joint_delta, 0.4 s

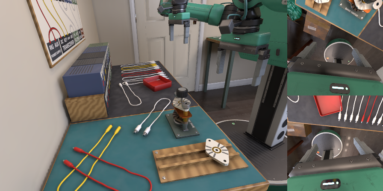R joints 109 56 -89 124 -71 98 -110, 445 -234 219, 0 0 -100, 0 -100 0, 110. L joints 98 44 -86 112 99 -97 69, 526 174 171, 0 0 -100, 0 -100 0, 110. Torso joints 495. Base. Camera 959 485 359, -34 -82 -46, -91 42 -7

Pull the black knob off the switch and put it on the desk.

B508485506
